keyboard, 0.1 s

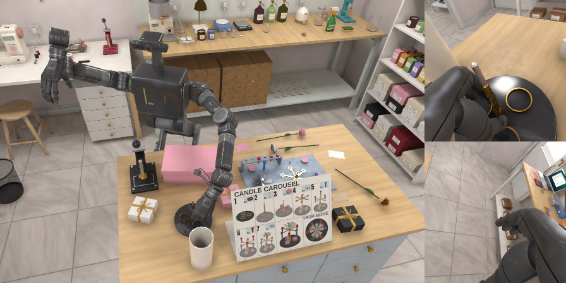R -610 732 1099, 0 100 0, -21 0 -98, 96, tips 15 -12 123, 21 106 124, 4 106 125, -13 107 122, -28 104 102. L -56 1148 787, -35 93 13, 34 0 94, 4, tips 15 -33 124, 16 -58 125, 7 -45 63, -10 -43 56, -22 -42 51. Base. Camera 1186, 1 67 74, 100 -2 0

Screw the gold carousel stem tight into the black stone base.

L> x1 thumb 0 3 1 index 0 -3 1
